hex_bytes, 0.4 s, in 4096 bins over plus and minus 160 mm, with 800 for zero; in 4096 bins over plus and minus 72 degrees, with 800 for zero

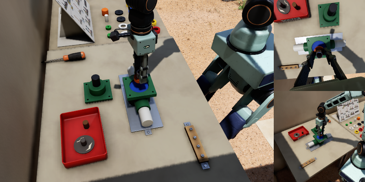R 16 576 611, 0 100 0, -36 0 93, 40. Base. Camera 717, 0 74 67, 100 -1 0

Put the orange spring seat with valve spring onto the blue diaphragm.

81F80A809800800800C7E800800800
